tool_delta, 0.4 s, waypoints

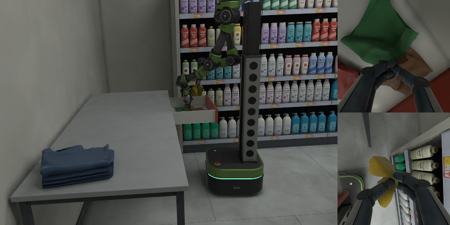R 254 619 2842, -22 90 36, -1 -37 93, 0, tips 0 -5 144, 12 8 146, -12 8 146. L 149 722 2550, 7 100 0, 75 -5 66, 0, tips 0 5 146, 12 -5 147, -12 -4 147. Base. Camera 1452, -1 30 95, 100 4 0

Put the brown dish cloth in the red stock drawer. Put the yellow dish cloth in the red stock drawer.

R500500500t500527483i500478489m500479490 L504495492500500499520t500515500i500486499m500485499 B500500500
